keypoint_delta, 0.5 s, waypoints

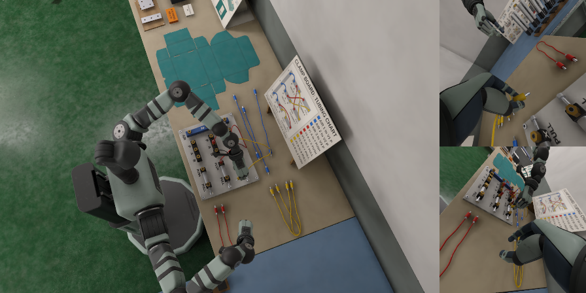R 38 1404 144, 0 100 0, 12 0 99, 13, tips 13 21 105, 13 58 106, 5 37 62, -8 34 55. L 36 1482 387, 9 98 -16, -39 18 90, 3, tips 13 -27 105, 13 -48 106, 5 -37 55, -8 -36 49. Base. Camera 2408, -4 94 34, 100 4 0

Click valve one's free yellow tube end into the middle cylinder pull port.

R499500501502500494502500503t500499500i500500500m500500500r500500500 L426485503613463505595466510t500492498i501509497m500500500r500500500 B500500500
